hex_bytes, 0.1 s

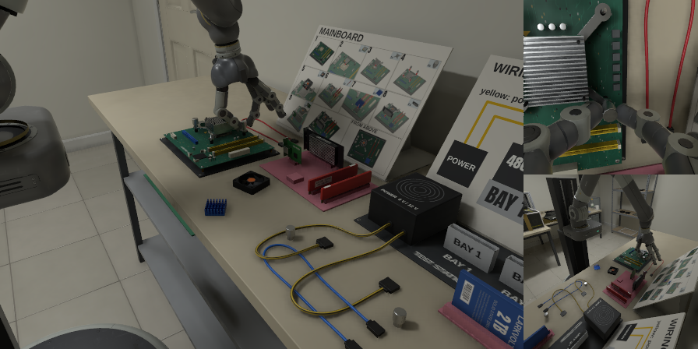R -55 375 998, 15 99 8, 87 -17 46, 11, tips 0 -20 175, 30 100 175, 0 15 178, -30 96 176. Camera 434, -1 47 88, 100 2 0

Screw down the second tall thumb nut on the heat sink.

7FC80380980580181BFFF800800800800800800800818805800800800
